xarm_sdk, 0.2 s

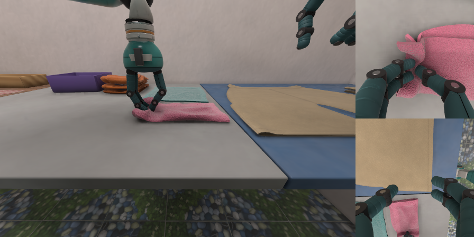R 439 -259 171, 0 0 -100, -100 0 0, 52, tips 0 -35 146, 12 34 147, -12 34 147. L 493 80 23, 0 0 -100, 1 -100 0, 0, tips 0 9 146, 12 -7 147, -12 -7 147. Base. Head 0 26. Camera 186 0 132, 90 0 -43, 0 -100 0
right.set_servo_cartesian([439.1, -259.0, 170.9, 179.9, 0.2, -90.2])
right.set_gripper_position(350)
right.move_thumb(0.0, -35.1, 145.5)
right.move_index(11.5, 33.9, 146.6)
right.move_middle(-11.5, 34.0, 146.6)
left.set_servo_cartesian([492.5, 80.0, 22.8, 179.9, 0.0, 0.8])
left.set_gripper_position(0)
left.move_thumb(0.0, 8.6, 145.8)
left.move_index(11.5, -7.0, 146.9)
left.move_middle(-11.5, -7.5, 147.1)
base.move(0.0, 0.0, 0.0)
head.move(0.1, 25.8)

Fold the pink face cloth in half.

right.set_servo_cartesian([439.4, -258.9, 170.6, 179.9, 0.2, -90.2])
right.move_thumb(0.0, -35.6, 145.3)
right.move_index(11.5, 34.4, 146.4)
right.move_middle(-11.5, 34.4, 146.3)
left.set_servo_cartesian([492.5, 79.0, 26.8, 179.9, 0.2, 0.8])
left.move_thumb(0.0, -21.1, 127.1)
left.move_index(11.5, 17.3, 134.3)
left.move_middle(-11.5, 17.1, 134.6)
